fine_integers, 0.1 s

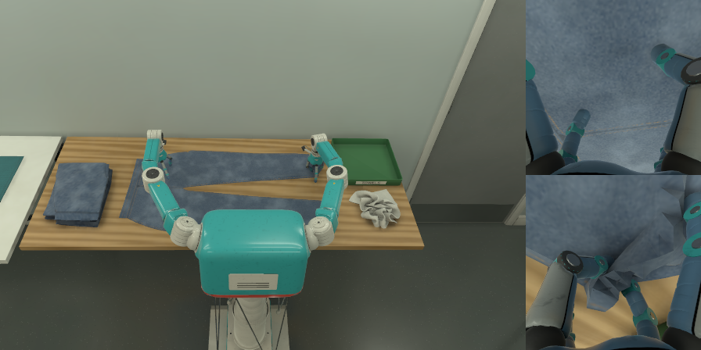R 638 -342 11, 0 -1 -100, 0 -100 1, 0, tips 0 -7 120, 78 0 121, 0 6 119, -75 0 122. L 616 469 42, 0 -1 -100, 53 -85 0, 83, tips 0 51 123, 97 0 108, 0 -45 123, -94 0 110. Base. Camera -1010 53 1643, 70 -5 -71, -3 -100 4
63813,-34151,1094,31362,-26,38,44,0,-741,11956,7752,0,12068,0,643,11921,-7548,0,12167,61594,46919,4214,30161,8606,-90,8294,0,5119,12332,9660,0,10824,0,-4515,12304,-9439,0,11026,0,0,0

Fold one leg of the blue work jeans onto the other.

63774,-34253,722,31347,-34,-62,0,0,1641,10011,7592,0,12184,0,-2600,8668,-7558,0,12159,61683,46874,4048,29445,10972,-156,6809,0,4132,12278,9572,0,10950,0,-3217,12101,-9524,0,10984,16,-2,3
